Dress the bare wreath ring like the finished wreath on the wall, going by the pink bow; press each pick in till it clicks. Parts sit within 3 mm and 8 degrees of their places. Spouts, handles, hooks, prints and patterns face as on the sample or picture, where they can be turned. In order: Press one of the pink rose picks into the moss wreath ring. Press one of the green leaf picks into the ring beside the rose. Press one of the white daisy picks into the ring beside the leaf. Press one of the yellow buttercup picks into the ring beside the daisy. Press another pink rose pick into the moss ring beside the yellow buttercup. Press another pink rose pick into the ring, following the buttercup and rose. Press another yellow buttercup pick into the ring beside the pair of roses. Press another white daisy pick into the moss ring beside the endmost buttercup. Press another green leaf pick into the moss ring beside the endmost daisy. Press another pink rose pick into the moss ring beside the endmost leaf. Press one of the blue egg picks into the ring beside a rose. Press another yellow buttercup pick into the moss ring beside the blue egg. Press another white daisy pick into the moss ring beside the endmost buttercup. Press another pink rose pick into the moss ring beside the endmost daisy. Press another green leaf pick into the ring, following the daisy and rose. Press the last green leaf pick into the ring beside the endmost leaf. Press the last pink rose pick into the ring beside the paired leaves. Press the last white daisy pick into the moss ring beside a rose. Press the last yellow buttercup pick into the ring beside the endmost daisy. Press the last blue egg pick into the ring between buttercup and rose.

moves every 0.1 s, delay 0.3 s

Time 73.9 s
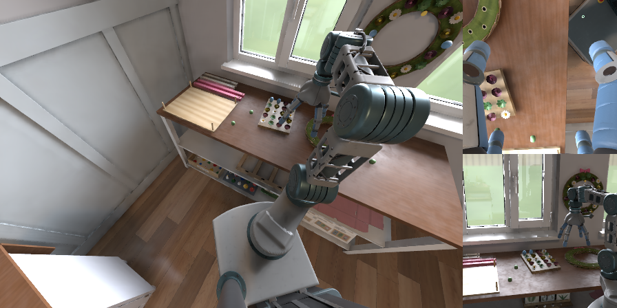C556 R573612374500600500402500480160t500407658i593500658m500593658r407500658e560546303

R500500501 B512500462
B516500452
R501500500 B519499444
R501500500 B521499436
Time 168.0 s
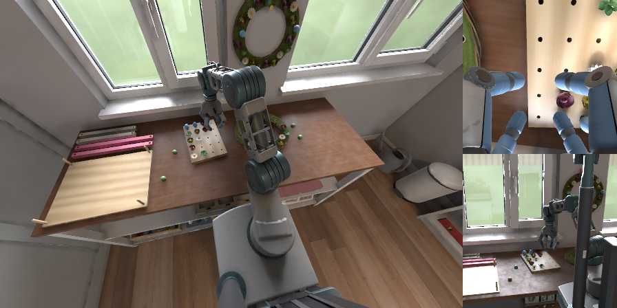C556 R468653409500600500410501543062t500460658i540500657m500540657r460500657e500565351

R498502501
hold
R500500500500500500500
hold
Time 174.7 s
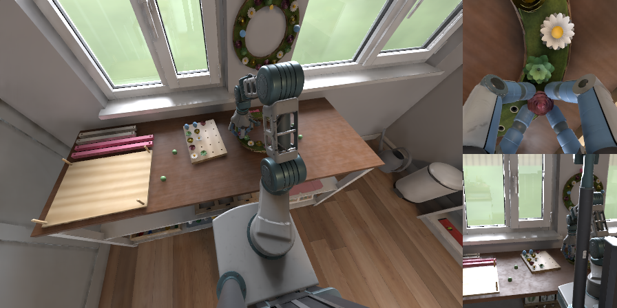C556 R511665401500600500400500492026t500479656i522500656m500524656r477500656e528557345

R500502500t500499500i501500500m500501500r499500500
R500496500t500497500i503500500m500503500r497500500
R500487500t500495500i505500500m500504500r495500500
R496476501t500487500i512500500m500512500r488500500
R490471502500502500500t500488501m500510501r490500501
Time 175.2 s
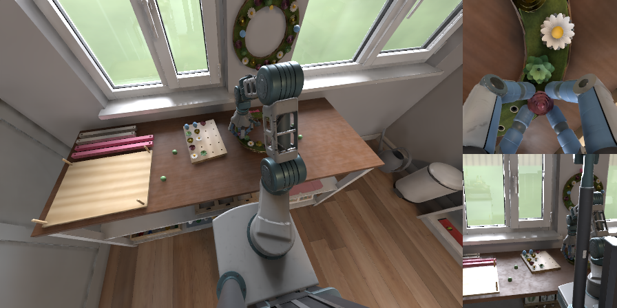C556 R512666401500600500400500492030t500477656i524500657m500527657r475500657e528557345

R476475506499506500500i508500501m500506501
R461483511499509500500m500501500r498500500
R452492514500510500500
R450497514500511500500
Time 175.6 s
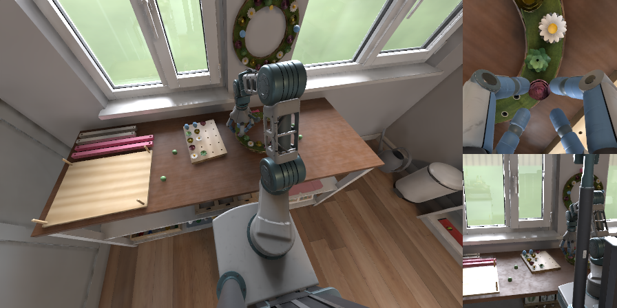C556 R509657402500600501400500493050t500466657i533500657m500535657r466500657e528555342

R451500514500511500500
R450501514500511500500
R450501514500511500500
R450500514501511500500
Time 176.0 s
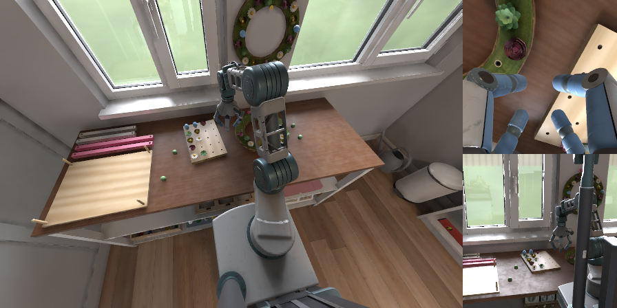C556 R488652408500600500401500510053t500464657i536500657m500536657r464500657e513560348

R451500514501511500500
R451501514501511501500
R451503514500511501500
R453504514500511500500
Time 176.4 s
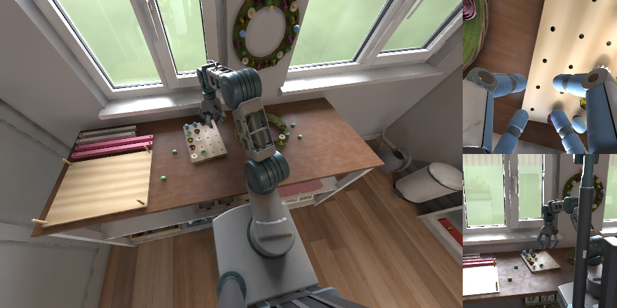C556 R467652414500600500404501526053t500464657i536500658m500536657r464500657e498569354

R464507510501508500500
R477509506501505501500
R491506504501502501500
hold
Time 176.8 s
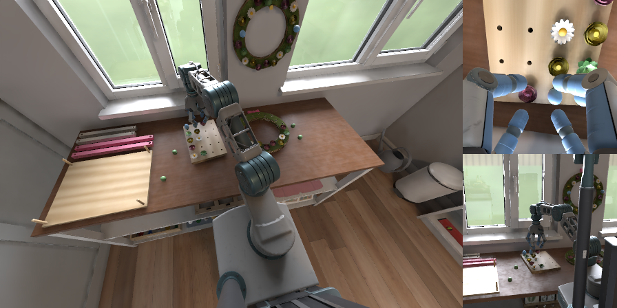C556 R447654420501600499409501542053t500464657i536500658m500536657r464500657e484584359

hold
hold
hold
hold
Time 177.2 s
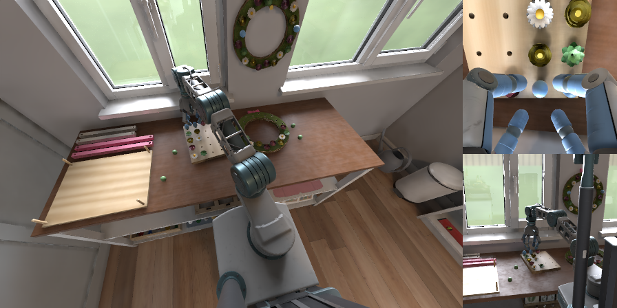C556 R443656421500600500410500544054t500464657i536500658m500536657r464500657e482587360

R500511500t500504500i495500500m500496500r504500500
R500521500
R500523500t500504500i495500500m500496500r504500500
R500517500t500504500i495500500m500496500r504500500
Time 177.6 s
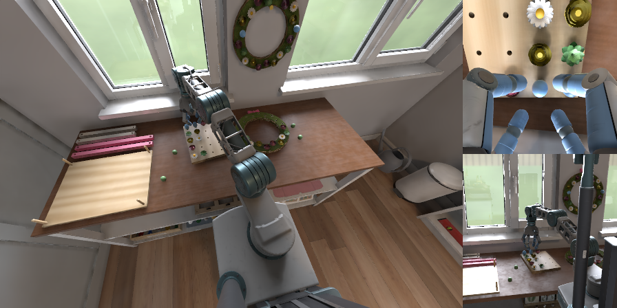C556 R443656421500600500410500544053t500464657i536500658m500536657r464500657e482587360

R500510500t500504500i495500500m500496500r504500500
R500504501t500504500i495500500m500496500r504500500
R500501500t500504500i495500500m500496500r504500500
Rt500504500i495500500m500496500r504500500
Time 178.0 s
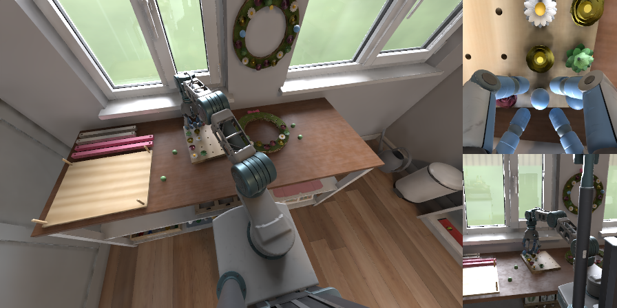C556 R443665421500600500410500544043t500469657i530500658m500531657r469500657e482589361

Rt500504500i495500500m500496500r504500500
Rt500504500i495500500m500496500r504500500
Rt500504500i495500500m500496500r504500500
Rt500504500i495500500m500496500r504500500
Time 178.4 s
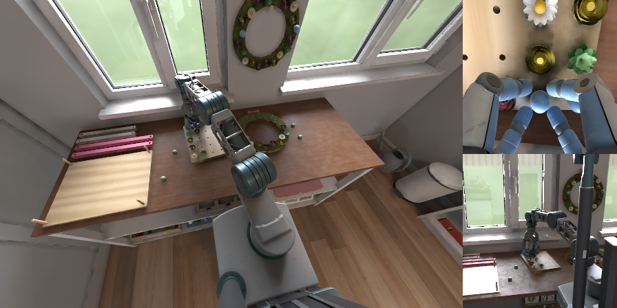C556 R443666421500600500410500544035t500474657i525500658m500527657r473500657e482589361

Rt500505500i495500500m500496500r504500500
Rt500505500i500500499m500496500r499500500
Rt500503499i493500497m500495498r506500498
Rt500511493i479500489m500481490r520500490
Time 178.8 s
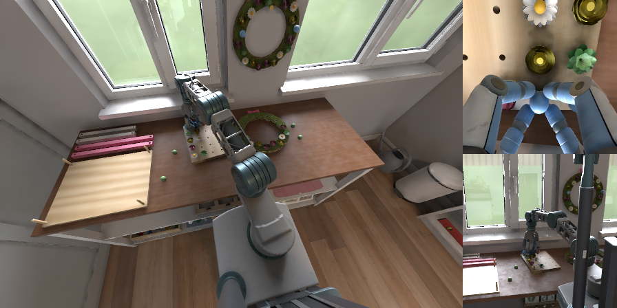C556 R443665421500600500410500544023t500480658i519500658m500522658r477500658e482589361

Rt500519488i468500480m500470481r532500481
Rt500522487i466500477m500467478r534500478
Rt500521488
Rt500520488
R500498500
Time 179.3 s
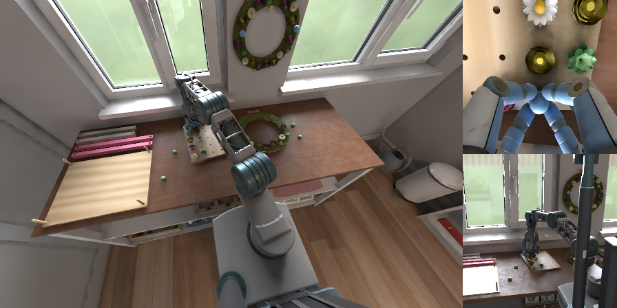C556 R443666421500600500410500544020t500482656i517500657m500520657r479500657e482589361

R500490500
R501479500
R506469500500501500500
R514465498500503500500
R528469497500506500500
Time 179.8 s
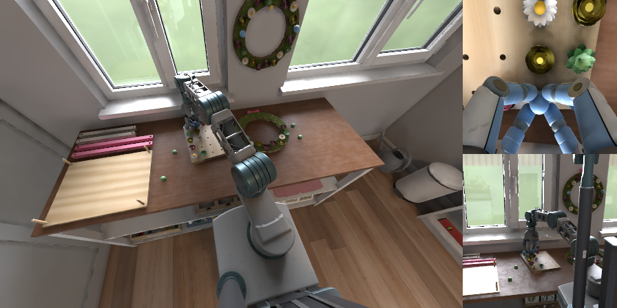C556 R443663421500600500410500544019t500482656i517500657m500520657r479500657e482588361

R540476496500508500500
R547486495499509500500e536469492
R550494494499509500500e537473492
R551499494499509500500e535477491
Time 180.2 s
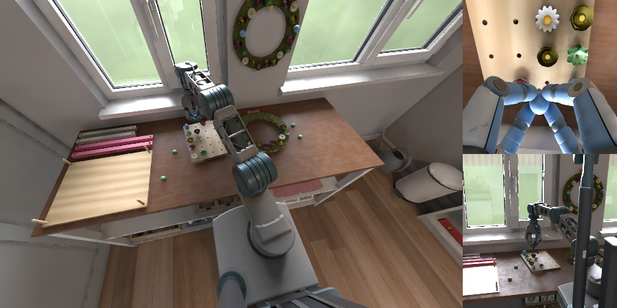C556 R452650420500600501413499549019t500482656i517500657m500520657r479500657e490576357

R551499494500510500500e532479490
R550500494500510499500e531482490
R551500494500510499500e530485491
R551500494499510500500
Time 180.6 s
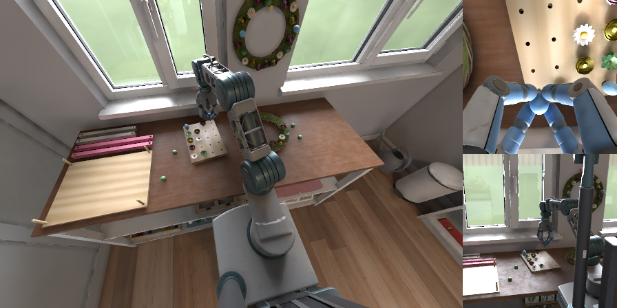C556 R473647418499600500421499561019t500482656i517500657m500520657r479500657e505565353

R551500494499510500500
R550504494500510500500
R548508494500509500500
R535511496499507499500
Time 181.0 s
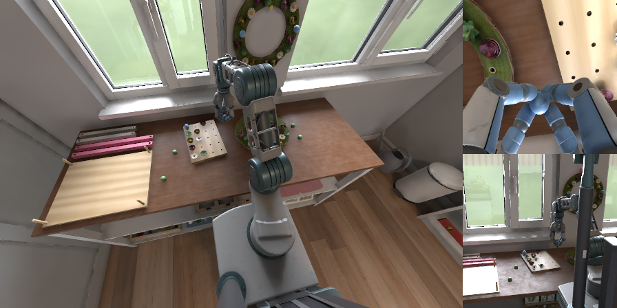C556 R492647415500600500429499571019t500482656i517500657m500520657r479500657e515560350

R521511498499504499500
R508508499
hold
hold
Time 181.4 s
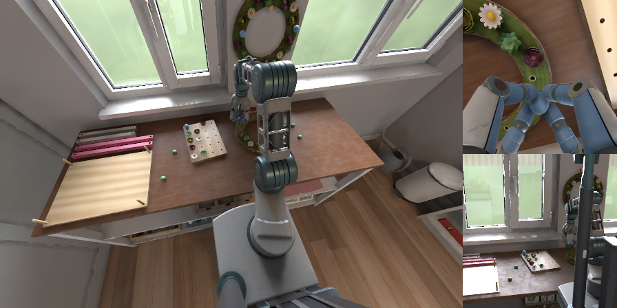C556 R511651413500600500440500580019t500482656i517500657m500520657r479500657e525557348

hold
R500509500
R501518500
R501520501
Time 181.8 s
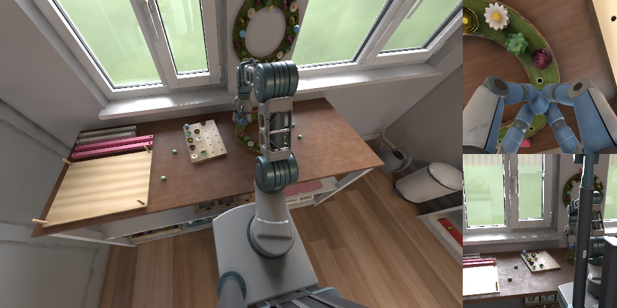C556 R513652412500600500440500580019t500482656i517500657m500520657r479500657e526557348

R500517500
R500515500
R500514500
R500514500
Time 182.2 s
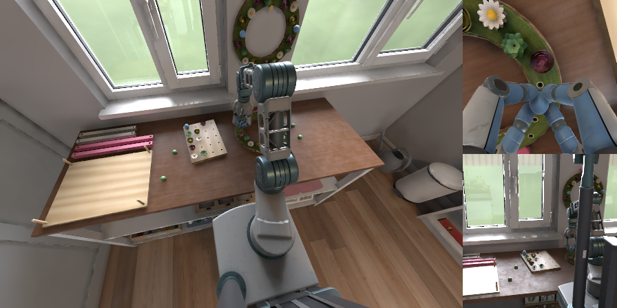C556 R513659412500600500440501580019t500482656i517500657m500520657r479500657e525560351

R501517500
R501514500t500519489i467501478r534501478
R501514500t500520488i467500477r533500479
R501515501
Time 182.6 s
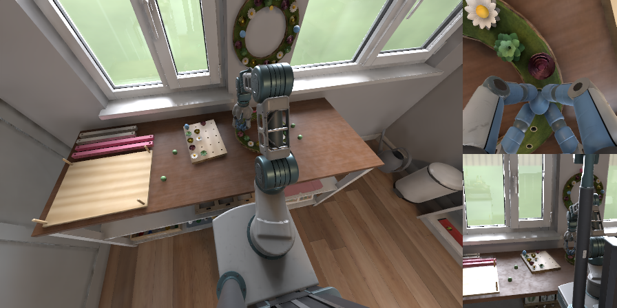C556 R513664413500600500440500580019t500482656i517500657m500520656r479500657e525561353

hold
hold
R501504501
R500496500
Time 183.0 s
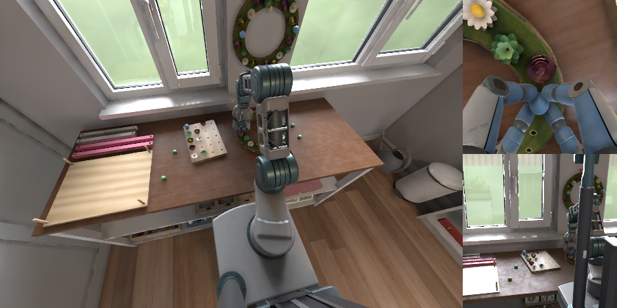C556 R513665413500600501440499580019t500482655i517500656m500519656r479500656e525561354

R500494500
hold
hold
hold
R500500500t500516492i474500485m500475486r526500486
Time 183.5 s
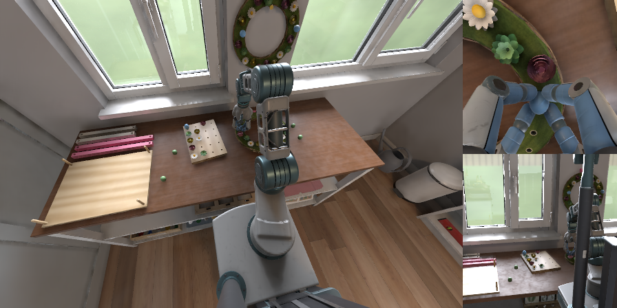C556 R513664412500600500440500580019t500482656i517500656m500519656r479500657e525561352

R500501500t500505498i491500496m500491496r509500496
R500495500t500499500i501500500m500501500r499500500
R499486500500500500500t500497500i503500500m500503500r497500500
R493477499500499500500t500495499i505500499m500505499r495500499
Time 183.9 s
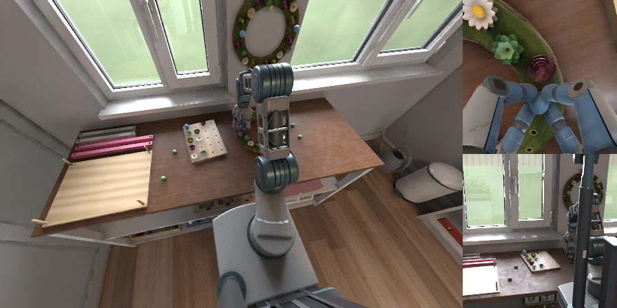C556 R513665412500600500440500580019t500481656i517500657m500520656r479500657e525561352

R484473498500497500500t500482501i520500500m500517501r483500500
R468479497500493500500t500482501i520500500m500517501
R454487496500490500500i516500501m500514501r488500501
R446494496499489500500r494500500
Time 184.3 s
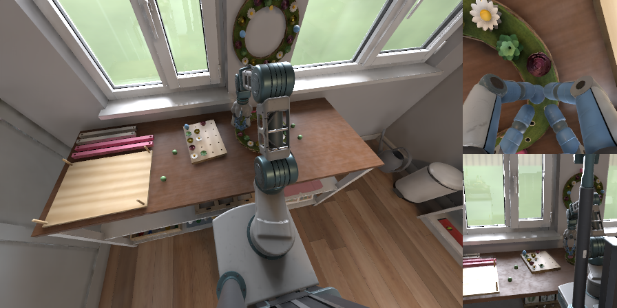C556 R510656412500600500439500579034t500474656i524500657m500526656r472500657e524558349

R445498496499489500500
R446501496500489500500t500499501
R445501496501488500500
R445500496500488500500
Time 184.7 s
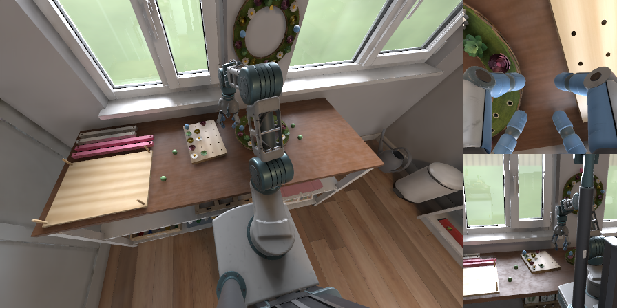C556 R492652411500600500429500570060t500461657i540500658m500540657r460500657e516559348

R446500496500489500500
R447502496500489500500
R449505496500489501500
R461508498500492501500
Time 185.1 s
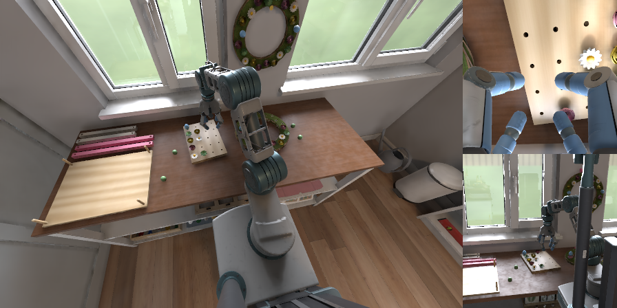C556 R465653409500600500417500555062t500460658i540500658m500540657r460500657e499564350

R477509499500495500500
R490506500
hold
R500500500501500501500
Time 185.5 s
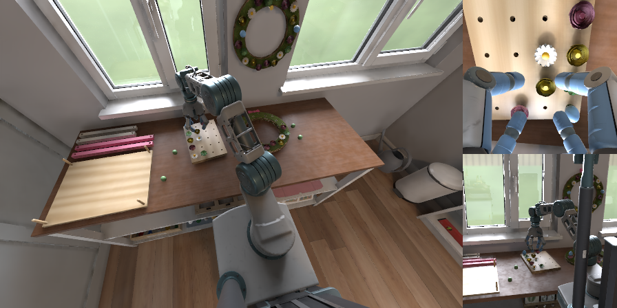C556 R449655408500600499411501545062t500460658i540500658m500540658r460500657e490570352

hold
hold
R500513500t500506500i494500500m500495500r504500501
R500525500
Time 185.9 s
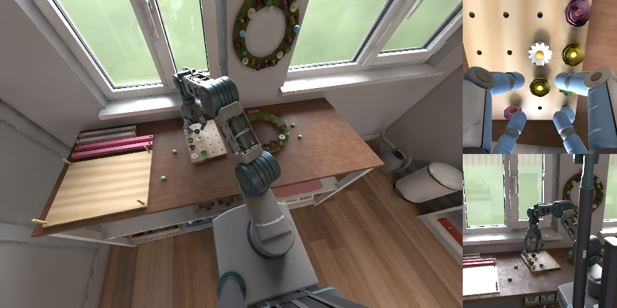C556 R448656408500600500410500544062t500460658i540500658m500540658r460500657e488571352

R500527500t500506500m500495500r505500500
R500519500t500506500i494500500m500495500r506500500
R501511499t500506500i494500500m500495500r506500500
R500505500t500506500i494500500m500495500r506500500
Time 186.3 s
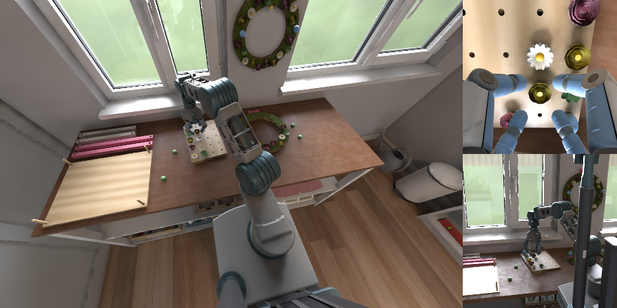C556 R448664408500600500410500544051t500465658i535500658m500536657r463500658e487573353

Rt500506500i494500500m500495500r506500500
R500500500t500506500i494500500m500495500r506500500
Rt500506500i494500500m500495500r506500500
Rt500506500i494500500m500495500r506500500
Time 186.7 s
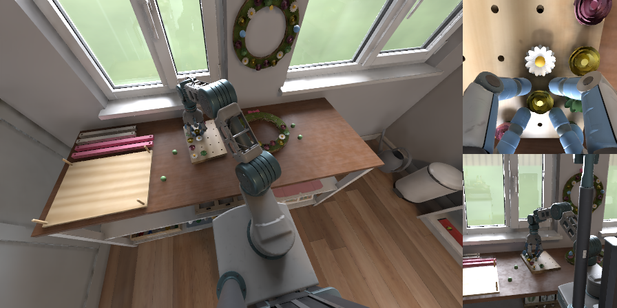C556 R448667408500600500410500544039t500473658i528500658m500530657r470500658e487574354

Rt500506500i494500500m500495500r506500500
Rt500505497i493500497m500493497r507500497
Rt500514492i479500489m500479490r521500489
Rt500522487i468500480m500468481r532500480
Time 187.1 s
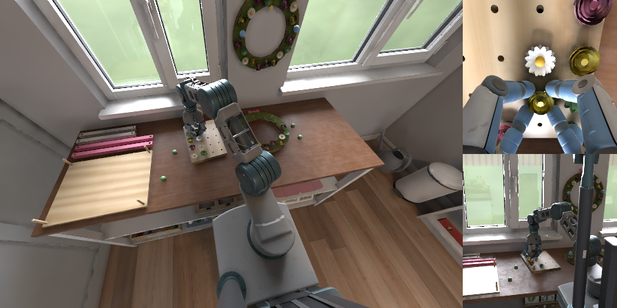C556 R448667408500600500410500544030t500478659i524500659m500527658r475500658e487574354

Rt500523486i465500477m500465478r534500478
Ri466500478m500466479
Rt500522487
Rr533500479
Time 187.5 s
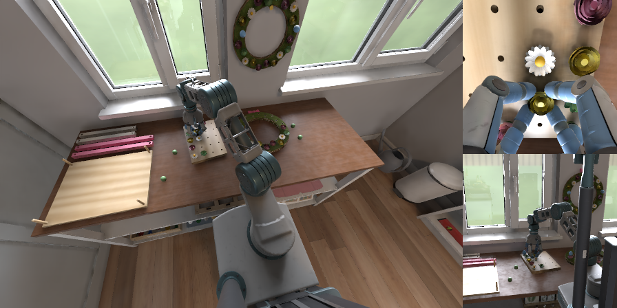C556 R448667408500600500410500544026t500480657i522500657m500525657r477500657e487574354

Rt500522488
hold
R500498500
R500489500
R501477500
R506467502
R514463504
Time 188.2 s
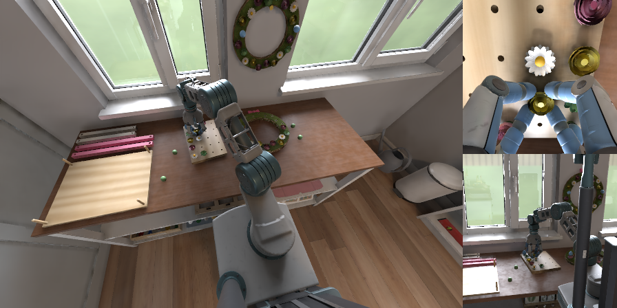C556 R448666408500600500410500544026t500480657i522500657m500525657r477500657e487574354

R529466508
R542474511
R551486513
R553495513
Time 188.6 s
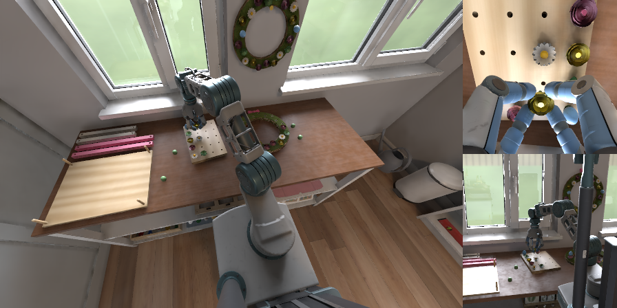C556 R450655409500600501410499544026t500480657i522500657m500525657r477500657e490569352

R553499514
R554499514499499499500
R554500514
R554501514
